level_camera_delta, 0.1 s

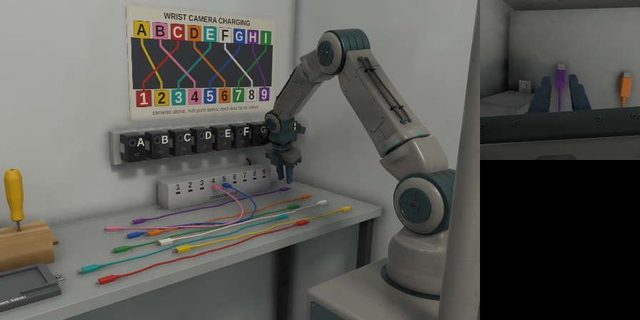R 154 356 1372, 15 91 39, 72 17 -68, 25. Camera 401, 0 21 98, 100 -2 0

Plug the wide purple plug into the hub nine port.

R498508502497512502500
